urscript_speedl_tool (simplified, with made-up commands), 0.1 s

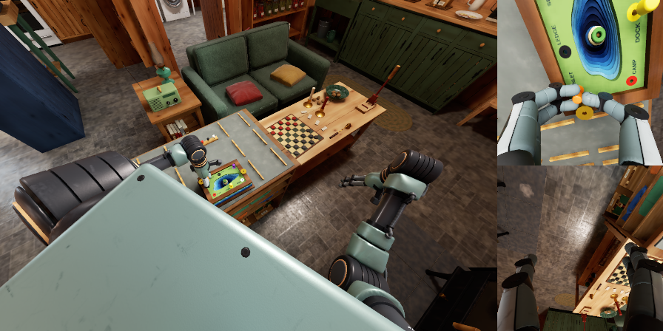R 428 580 243, 8 99 13, -85 0 53, 126, tips 0 -75 146, 12 74 147, -12 74 147. L -189 686 347, 0 100 -1, 24 -1 -97, 2, tips 0 10 129, 12 -8 130, -12 -9 130. Base. Head 32 58. Camera 757, 0 85 53, 100 0 0

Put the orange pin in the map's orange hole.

right: speedl(in_tool([0.000, 0.000, 0.000, 0.00, 0.00, 0.00]), a=5)
right: rq_move(0)
right: set_thumb([0.000, 0.000, 0.000])
right: set_index([0.000, 0.000, 0.000])
right: set_middle([0.000, 0.000, 0.000])
left: speedl(in_tool([0.000, 0.000, 0.000, 0.00, 0.00, 0.00]), a=5)
left: rq_move(255)
left: set_thumb([0.000, 0.028, 0.008])
left: set_index([0.000, -0.024, 0.008])
left: set_middle([0.000, -0.015, -0.001])
set_base([0.000, 0.000, 0.00])
set_head([0.00, 0.00])
